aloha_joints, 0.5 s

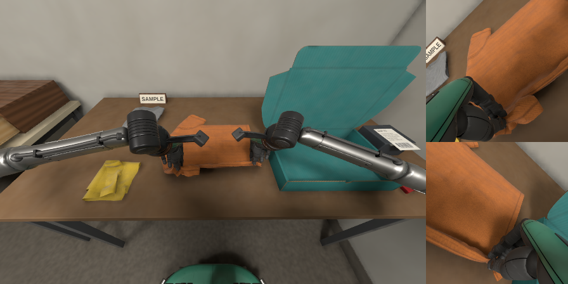R joints 67 54 -66 123 46 -84 64, 474 -148 44, -14 0 -99, 99 -1 -14, 0, tips 15 41 125, 21 53 126, 4 51 126, -13 47 122, -28 49 109. L joints 82 53 -78 131 51 -88 76, 431 111 75, -14 1 -99, -99 0 14, 0, tips 15 -40 125, 22 -51 126, 5 -51 125, -12 -47 122, -27 -49 110. Torso joints 204. Base. Head 0 35. Camera 163 0 453, 70 0 -71, 0 -100 0
[1.424, 0.921, -1.369, 2.288, 0.895, -1.540, 1.324, 0.00, 0.015, -0.040, 0.125, 0.022, -0.051, 0.126, 0.005, -0.051, 0.125, -0.012, -0.047, 0.122, -0.027, -0.049, 0.110, 1.167, 0.947, -1.155, 2.147, 0.805, -1.465, 1.117, 0.00, 0.015, 0.041, 0.125, 0.021, 0.053, 0.126, 0.004, 0.051, 0.126, -0.013, 0.047, 0.122, -0.028, 0.049, 0.109, 0.204, 0.000, 0.000, 0.000, -0.002, 0.618]

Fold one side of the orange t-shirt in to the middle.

[1.464, 0.853, -1.330, 2.109, 1.034, -1.548, 1.203, 0.00, 0.019, -0.073, 0.108, 0.019, -0.031, 0.117, 0.005, -0.042, 0.120, -0.012, -0.046, 0.122, -0.027, -0.049, 0.110, 1.207, 0.888, -1.134, 2.034, 0.921, -1.516, 1.043, 0.00, 0.019, 0.075, 0.109, 0.019, 0.032, 0.117, 0.005, 0.042, 0.121, -0.013, 0.048, 0.122, -0.028, 0.049, 0.109, 0.204, 0.000, 0.000, 0.000, -0.002, 0.618]
